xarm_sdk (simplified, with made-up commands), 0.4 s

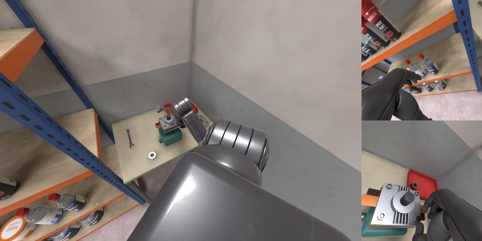R 303 -470 193, 0 0 -100, 59 -81 0, 13, tips 17 26 106, 17 66 107, 7 44 74, -10 40 65, -22 40 59. L 329 198 143, 0 0 -100, -100 8 0, 96, tips 15 12 123, 21 -106 124, 4 -106 125, -13 -107 122, -28 -104 102. Base. Head -58 47. Camera 32 -69 714, 36 -57 -74, -85 -53 0
right.set_servo_cartesian([303.2, -469.6, 193.0, 179.7, 0.0, 36.4])
right.set_gripper_position(119)
right.move_thumb(16.8, 26.2, 105.8)
right.move_index(17.4, 65.8, 107.2)
right.move_middle(6.5, 43.5, 73.8)
right.move_ring(-10.0, 40.2, 65.3)
right.move_little(-21.6, 39.5, 59.4)
left.set_servo_cartesian([329.3, 198.2, 142.5, -179.8, -0.1, -94.7])
left.set_gripper_position(850)
left.move_thumb(15.0, 12.0, 123.1)
left.move_index(21.1, -105.7, 124.2)
left.move_middle(4.0, -106.2, 125.3)
left.move_ring(-12.6, -106.9, 121.5)
left.move_little(-28.2, -104.4, 102.2)
base.move(0.0, 0.0, 0.0)
head.move(-58.1, 47.4)

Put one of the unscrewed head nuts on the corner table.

right.set_servo_cartesian([302.6, -469.4, 190.9, 179.8, 0.1, 36.5])
right.set_gripper_position(111)
right.move_thumb(17.8, 27.3, 106.0)
right.move_index(17.4, 66.8, 107.3)
right.move_middle(5.8, 43.5, 74.0)
right.move_ring(-10.0, 40.2, 66.4)
right.move_little(-20.6, 38.6, 59.5)
left.set_servo_cartesian([329.1, 198.1, 142.6, -179.9, -0.1, -94.7])
base.move(0.1, 0.1, 0.0)
head.move(-58.0, 47.4)
